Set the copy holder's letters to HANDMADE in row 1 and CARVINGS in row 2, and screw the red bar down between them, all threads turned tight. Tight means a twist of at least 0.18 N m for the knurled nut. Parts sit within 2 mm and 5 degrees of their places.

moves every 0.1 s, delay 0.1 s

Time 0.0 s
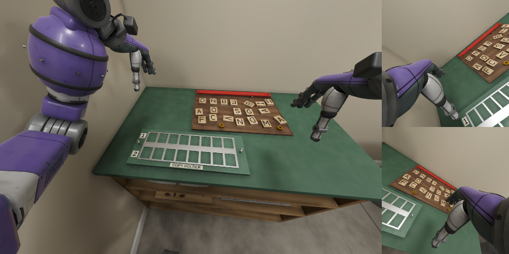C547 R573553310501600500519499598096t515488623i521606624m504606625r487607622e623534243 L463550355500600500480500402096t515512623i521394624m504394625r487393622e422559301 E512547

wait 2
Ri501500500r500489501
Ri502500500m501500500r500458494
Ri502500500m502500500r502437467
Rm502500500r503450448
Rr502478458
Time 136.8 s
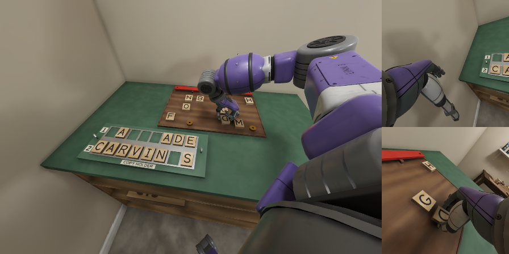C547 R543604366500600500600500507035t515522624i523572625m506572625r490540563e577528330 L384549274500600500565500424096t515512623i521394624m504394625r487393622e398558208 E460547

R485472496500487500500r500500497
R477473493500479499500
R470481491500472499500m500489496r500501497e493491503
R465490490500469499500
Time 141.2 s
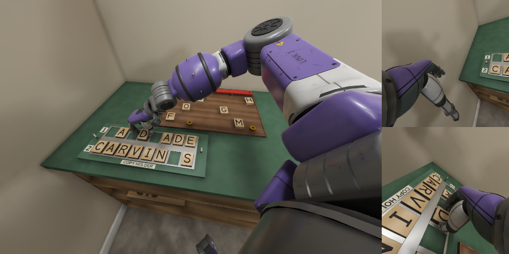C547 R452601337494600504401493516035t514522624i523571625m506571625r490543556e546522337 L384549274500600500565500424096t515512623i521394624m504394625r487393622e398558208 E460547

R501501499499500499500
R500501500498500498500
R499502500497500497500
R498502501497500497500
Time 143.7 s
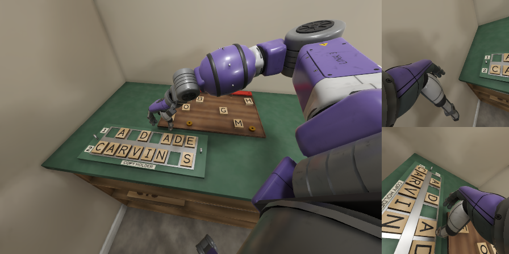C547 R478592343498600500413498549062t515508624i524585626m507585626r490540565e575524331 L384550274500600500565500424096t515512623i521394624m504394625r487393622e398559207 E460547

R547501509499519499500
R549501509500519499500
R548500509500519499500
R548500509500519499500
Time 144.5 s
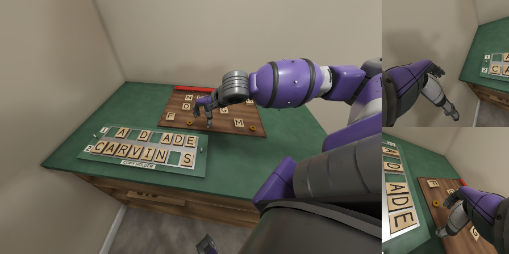C547 R517592350499600500450499587062t515508624i524585626m507585626r490540566e602532310 L385549274500600500565500424096t515512623i521394624m504394625r487393622e398558208 E460547

R549501509499519500500
R548501509499519499500
R547504509500519499500
R547508509500519499500e511510474
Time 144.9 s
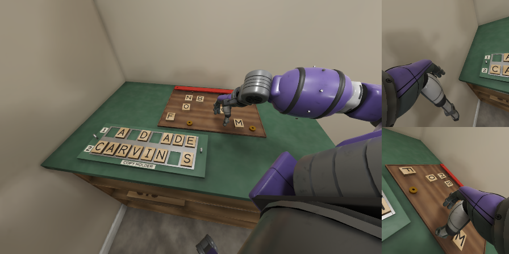C547 R536592354499600500475500597062t515508624i524585626m507585626r490540566e611538297 L384550274500600500565500424096t515512623i521394624m504394625r487393622e398558208 E460547

R542512508500516499500e508510478
R536515507500514500500
R524513505500510500500
R513509502500505499500
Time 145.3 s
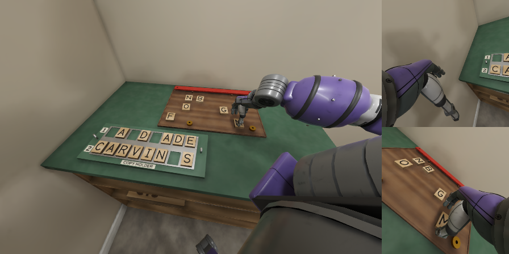C547 R554597358499600500500500600062t515508624i524585626m507585626r490540566e615541287 L384549274500600500565500424096t515512623i521394624m504394625r487393622e398558208 E460547

R504503501
hold
R500500500500500500500
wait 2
R499502500
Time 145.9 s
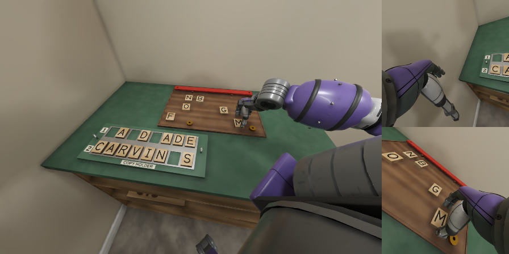C547 R558599358500600500505500600062t515508624i524585626m507585626r490540566e616541286 L384549274500600500565500424096t515512623i521394624m504394625r487393622e398558208 E460547

R499505501
R500510502
R501514502
R500511502500499500500
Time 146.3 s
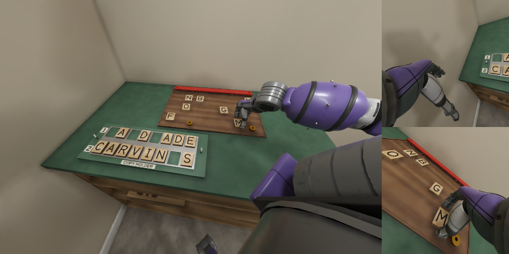C547 R558602359500600500504500600062t515508624i524585626m507585626r490540566e615541287 L384549274500600500565500424096t515512623i521394624m504394625r487393622e398558208 E460547

R500507501
R500503500
hold
R500500500
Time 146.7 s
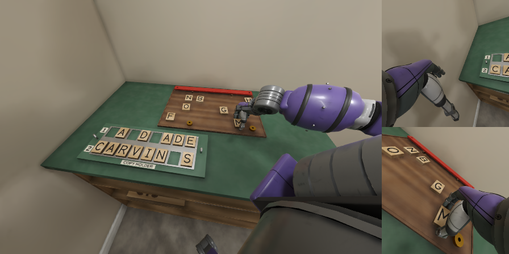C547 R558605359500600500504500600062t515508624i524585626m507585626r490540566e615541287 L384549274500600500565500424096t515512623i521394624m504394625r487393622e398558208 E460547

hold
Rt500503500i500498500m500497500
R500500500500501500500t500505500i500496500m500495500
R500500500500502500500t500505500i500496500m500495500
R500500500500503500500t500505500i500495500m500495500
Rt500504500i500495500m500495500e499505500
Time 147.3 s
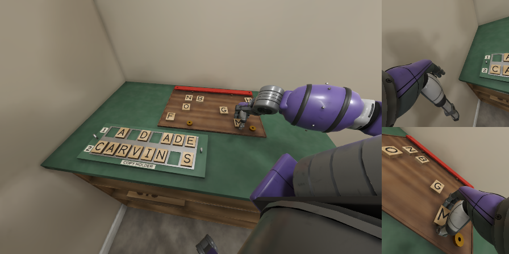C547 R558605359500600500505500600053t515513624i524581626m506581626r490540566e615541288 L384549274500600500565500424096t515512623i521394624m504394625r487393622e398558208 E460547

R500500500500501500500t500499500i500495500m500499500
Rt500507500i500498500m500497499r500500499
Rt501516498i499495499m500494498r500500497
Rt502523497i499492499m500491498
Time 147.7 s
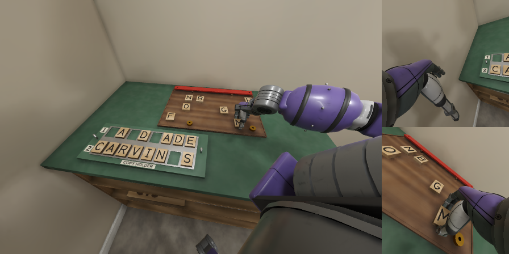C547 R558604359500600500507500600051t515513625i524579626m507579625r490540566e615542288 L384549274500600500565500424096t515512623i521394624m504394625r487393622e398558208 E460547

Rt501521497r500500497
R499496500t501521496i499489498m499489497r500500497
R497491499m499488497
R488480497r500500497
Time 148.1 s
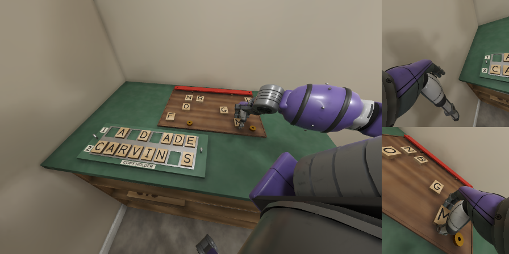C547 R558603359500600500507500600049t515515624i523579625m506579625r490541562e615542288 L384549274500600500565500424096t515512623i521394624m504394625r487393622e398558208 E460547

R478473495500501500500
R464473492500501499500m500489498r500501497
R454481490500501499500
R449490489500501499500
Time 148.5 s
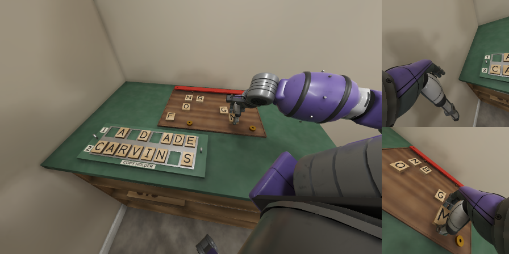C547 R544593356500600500508500600049t515515624i523578625m506578625r490541558e610538298 L384549274500600500565500424096t515512623i521394624m504394625r487393622e398558208 E460547

R448496488501501499500r500501498
R448500487500501499500
R447501487500501499500
R445500487500501499500
